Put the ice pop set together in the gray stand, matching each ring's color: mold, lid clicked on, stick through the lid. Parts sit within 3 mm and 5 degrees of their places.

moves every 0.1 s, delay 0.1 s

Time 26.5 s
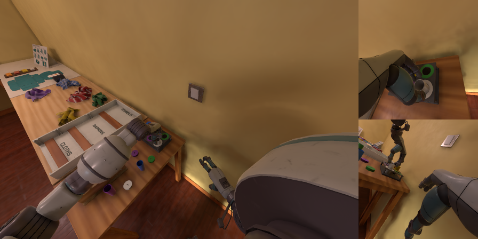C544 R536666316479582553470443576119t521486652i530630654m506630654e596610165 L460655370501600500486500401043t521473653i534410655m509411654e386616253

L481477473500497500500
L471491461499496500500e472497466
L467497456499496500500e471497459
L467500456500496500500e473497455
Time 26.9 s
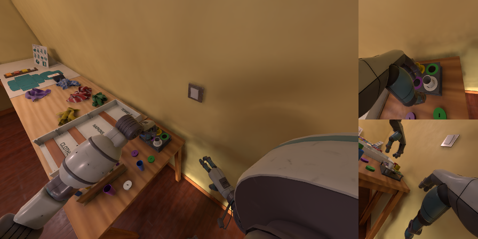C544 R536667316479582553470443576119t521486652i530630654m506630654e596609165 L453644360501600500490501401050t521477653i534407655m509407654e378613246

L468502456499495500500e475497453
L468502456499495500500e476494452
L468501456499496500500
L467502456499496500500
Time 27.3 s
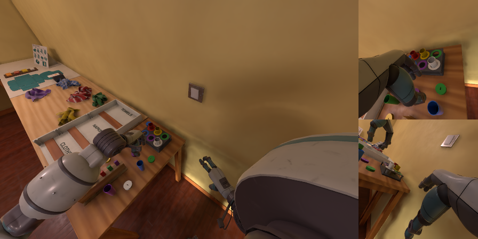C544 R536666316479582553470443576119t521486652i530630654m506630654e597609165 L439644341501600501497501400050t521477653i534407655m509407654e367612225

L467502456499495500500
L468502456499495500500
L468501457499496501500e481478448
L468502457499496500500e483474447
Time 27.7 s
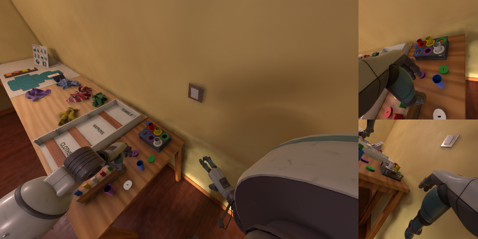C544 R536666316479582553470443576119t521486652i530630654m506630654e597609165 L425645322501600501504501400050t521477653i534407655m509407654e359607202

L468502457499495500500e485471446
L471507460500496500500
L475513466500497500500
L483518477499498500500
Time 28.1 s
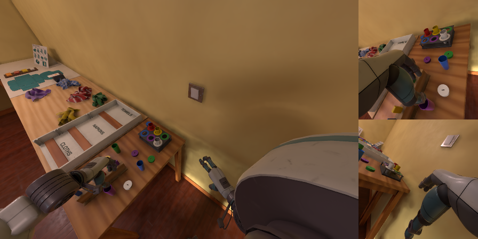C544 R536666316479582553470443576119t521486652i530630654m506630654e597609165 L412646304500600501510501400050t521477653i534407655m509407654e353595179

L491519490
L497514498
L500506500
hold
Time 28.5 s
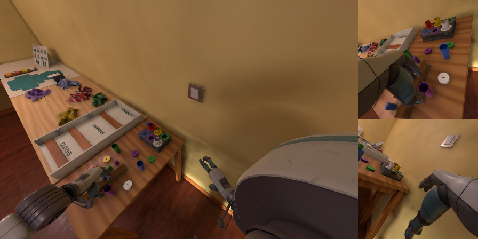C544 R536666316479582553470443576119t521486652i530630654m506630654e597609165 L407653297500600500512500401050t521477653i534407655m509407654e353592170

hold
L500502500
L501510500
L501518500t500498500i500502500m500501500
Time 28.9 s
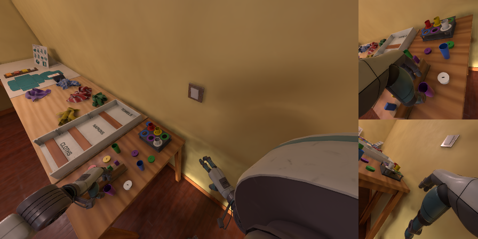C544 R536666316479582553470443576119t521486652i530630654m506630654e596610165 L407654297500600500512500401050t521477653i534407655m509407654e353592171

L501521500t500497500
L500519500t501493499i500503499m500503499
L501514500t500497500i500503500m500502500
L500510500t500496500i500505500m500504500
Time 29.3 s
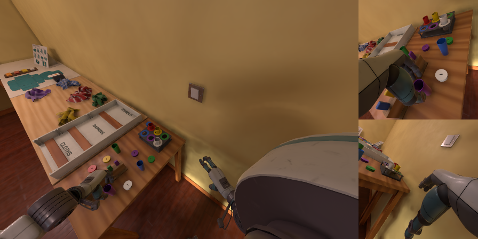C544 R536666316479582553470443576119t521486652i530630654m506630654e596609165 L408662297500600500512500401045t522474653i534409655m509408654e355596170

L500506500m500504501
Lt500497500i500505500m500504500
Lt500497500i500505500m500505500
Lt500497500i500505500m500505500
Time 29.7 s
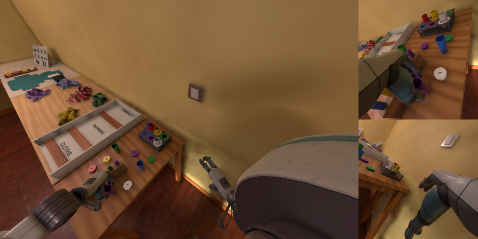C544 R536666316479582553470443576119t521486652i530630654m506630654e596609165 L408665297500600500512500401036t522470653i534414655m509413654e356597170

Lt500497500i500505500m500505500
Lt500496500i500505500m500505500
Lt500499500i500501500m500501500
Lt500493498i500502499m500502499
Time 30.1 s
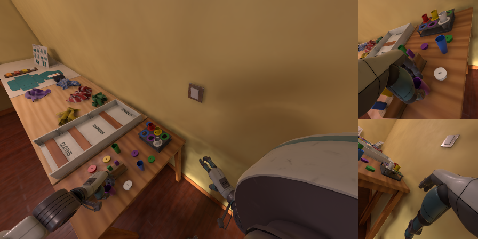C544 R536666316479582553470443576119t521486652i530630654m506630654e596609165 L408665297500600500512500401029t522469654i534420655m509418655e356597170

Lt501487497i499504498m500504498
Lt501486497i499506498m500506498
L500498500t501487497i499507498m500507497
L501490502
